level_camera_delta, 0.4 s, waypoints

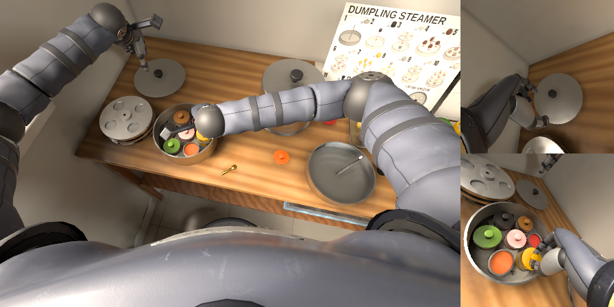R -85 579 340, 1 100 0, -31 1 95, 5, tips 15 32 124, 16 58 125, 6 45 63, -10 42 56, -22 42 51. L -283 507 569, 0 100 0, 22 -1 -98, 39, tips 15 -10 124, 15 -84 125, 6 -43 74, -10 -40 66, -21 -39 59. Base. Head -2 66. Camera 1520, 0 91 41, 100 0 0

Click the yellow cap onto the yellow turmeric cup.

R500504498500499500495t501517494i503483493m500499500r500500500l500500500 L500500499500500500499t500500500i500500500m500500500r500500500l500500500 B500500500
